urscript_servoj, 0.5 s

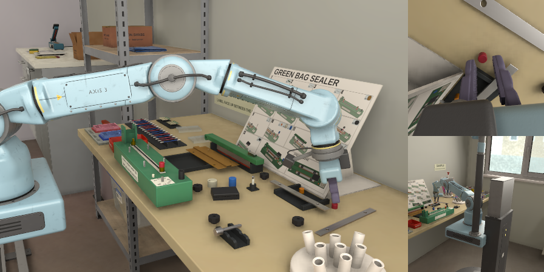R joints 23 73 -11 36 -10 67 -6, 738 -351 34, 18 -16 -97, -66 -75 0, 22. Torso joints 457. Base. Camera 79 -977 417, 44 85 -28, 89 -46 0
servoj([0.4073, 1.2808, -0.1998, 0.6273, -0.1762, 1.1775, -0.1033])
rq_move(179)
set_torso([0.457])
set_base([0.000, 0.000, 0.0000])

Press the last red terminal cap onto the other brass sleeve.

servoj([0.4085, 1.2962, -0.1962, 0.6440, -0.1668, 1.1364, -0.0903])
rq_move(253)
set_base([0.000, 0.000, 0.0001])
